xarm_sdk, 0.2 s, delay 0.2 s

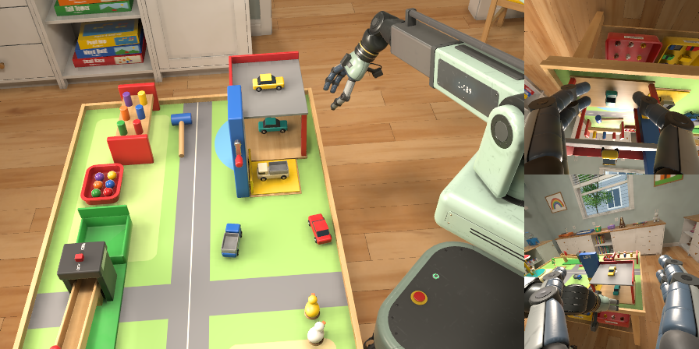R 609 -238 1045, 50 86 -12, 85 -52 -13, 126, tips 0 -75 146, 12 74 147, -12 74 147. L 627 -60 736, 37 34 -87, -71 71 -3, 60, tips 0 39 145, 12 -38 146, -12 -38 147. Camera -73 957 1681, 49 -50 -71, -74 -67 -4
right.set_servo_cartesian([608.7, -238.5, 1045.3, -132.4, -79.5, 11.5])
right.set_gripper_position(850)
right.move_thumb(0.0, -74.9, 145.6)
right.move_index(11.5, 73.6, 146.7)
right.move_middle(-11.5, 73.6, 146.7)
left.set_servo_cartesian([627.2, -60.1, 736.4, -178.2, 29.8, -134.0])
left.set_gripper_position(401)
left.move_thumb(0.0, 38.9, 145.5)
left.move_index(11.5, -37.8, 146.5)
left.move_middle(-11.5, -37.8, 146.9)

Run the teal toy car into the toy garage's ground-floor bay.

finish()
